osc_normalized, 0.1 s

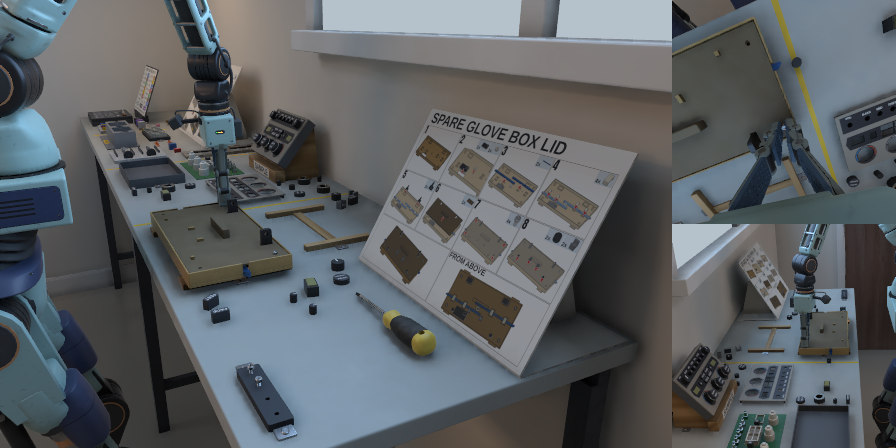R 407 107 57, 4 5 -100, 12 99 6, 8. Base. Camera 86 -1110 422, 41 85 -33, 90 -44 -1

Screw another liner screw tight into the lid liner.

[-0.003, 0.001, -0.003, 0.014, 0.015, -0.282, 0.92, 0.000, 0.000, 0.000]
